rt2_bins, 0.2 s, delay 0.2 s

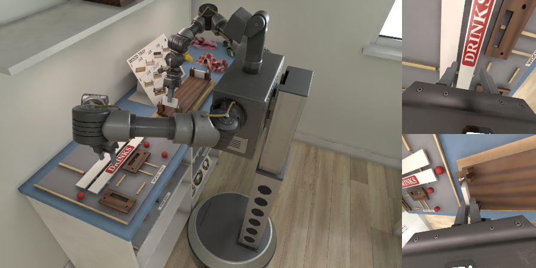R 467 -133 138, 0 33 -94, 0 -94 -33, 7. L 535 311 89, 0 0 -100, -100 -1 0, 52. Base. Camera -108 885 948, 27 -69 -67, -92 -39 3

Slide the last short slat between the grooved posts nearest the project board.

0 128 131 127 103 129 128 255 128 128 128 128 128 128 134 128 128 128
